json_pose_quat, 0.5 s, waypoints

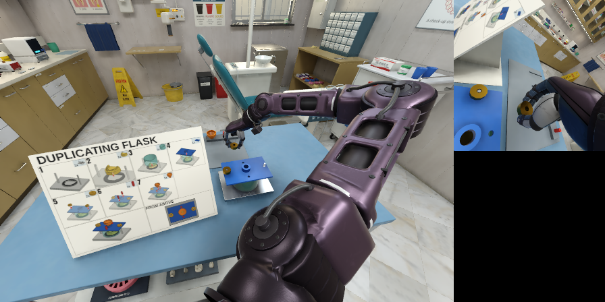R 330 -487 143, 0 0 -100, 99 17 0, 23, tips 13 20 105, 20 55 106, 5 56 105, -9 35 47, -18 35 43. Base. Head -57 41. Camera 95 -75 530, 41 -63 -66, -84 -54 0
{"arm": {"position": [0.330, -0.487, 0.143], "rotation": [0.002, 0.644, 0.765, 0.001], "gripper": 0.023, "thumb": [0.013, 0.020, 0.105], "index": [0.020, 0.055, 0.106], "middle": [0.005, 0.056, 0.105], "ring": [-0.009, 0.035, 0.047], "little": [-0.018, 0.035, 0.043]}, "base": [0.000, 0.000, 0.000], "head": [-0.999, 0.720]}

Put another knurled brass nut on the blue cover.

{"arm": {"position": [0.219, -0.503, 0.142], "rotation": [-0.002, 0.776, 0.631, 0.001], "gripper": 0.008, "thumb": [0.014, 0.033, 0.101], "index": [0.019, 0.047, 0.103], "middle": [0.005, 0.051, 0.103], "little": [-0.018, 0.034, 0.044]}}
